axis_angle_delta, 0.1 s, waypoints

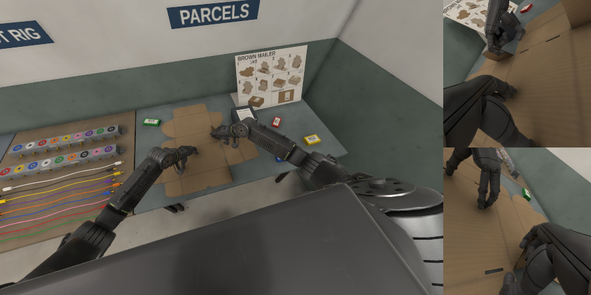R 531 -123 31, 9 9 -99, 67 73 13, 28, tips 15 12 91, 14 68 91, 5 37 62, -8 34 55, -18 32 50. L 472 42 13, 2 -2 -100, -64 76 -3, 81, tips 13 10 103, 18 -89 104, 4 -89 105, -11 -90 102, -24 -88 86. Base. Head -16 58. Camera 116 -18 662, 50 -14 -85, -27 -96 0

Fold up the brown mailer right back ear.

right position: -2.0 -6.1 -0.3; rotation: 0.03 0.09 1.00 6.0; gripper: 2.6; thumb: -0.1 0.1 0.0; index: 0.0 -0.2 0.0; middle: 0.1 -0.1 0.0; ring: 0.0 0.0 0.1; little: 0.0 0.0 0.0
left position: -0.1 0.0 -0.9; rotation: 0.42 0.89 -0.20 1.1; gripper: 7.1; thumb: -0.1 -0.5 0.1; middle: 0.0 0.3 0.1
base: 0.0 0.0 0.0
head: 0.2 0.0
